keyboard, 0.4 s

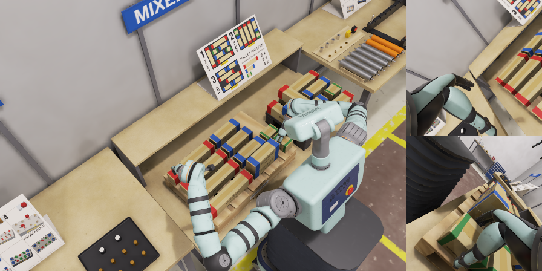R 279 1522 1092, 1 100 -1, -73 0 -69, 76, tips 13 -5 104, 18 83 105, 3 83 105. L -182 1179 685, 0 100 0, 67 0 -74, 81, tips 13 10 103, 18 -89 104, 3 -90 105. Base. Camera 1674, -7 80 60, 100 9 0

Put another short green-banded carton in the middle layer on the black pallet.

R> x25 thumb 0 13 0 index 0 -14 0 middle 0 -14 0
